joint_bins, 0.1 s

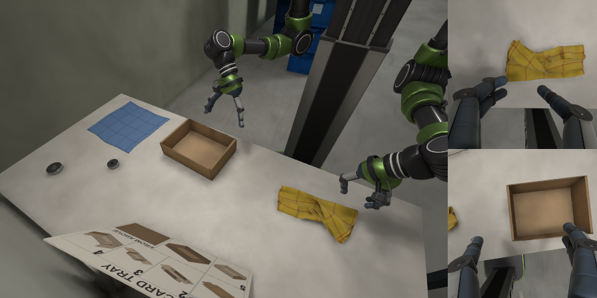R joints 27 -14 119 46 -104 67, 410 -279 202, 34 0 -94, 0 -100 0, 126, tips 0 -75 145, 12 73 146, -12 74 146. L joints 9 -2 102 41 -102 89, 445 207 152, 0 0 -100, 1 -100 0, 48, tips 0 33 146, 12 -32 147, -12 -32 146. Torso joints 792. Base. Camera 892 56 693, -54 -38 -76, -56 83 -2

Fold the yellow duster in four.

117 126 128 123 132 122 252 128 128 128 128 128 128 128 128 128 127 125 130 125 127 116 98 128 128 128 128 128 128 128 128 128 128 128 128 128
